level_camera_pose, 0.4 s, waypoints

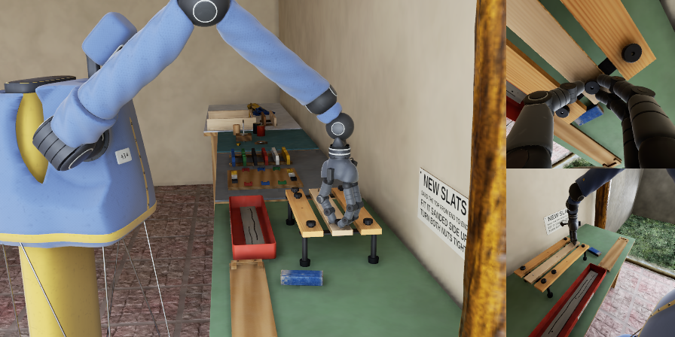R 231 511 1535, 0 100 1, 72 1 -69, 19, tips 0 -22 177, 15 20 179, -15 20 178. Base. Camera 650, -1 23 97, 100 3 0
R558628634500600501572501431019t500500500i500500500m500500500 B500500500

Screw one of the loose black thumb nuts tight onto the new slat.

R558628634500600501566501425002t500513495i500489496m500491497
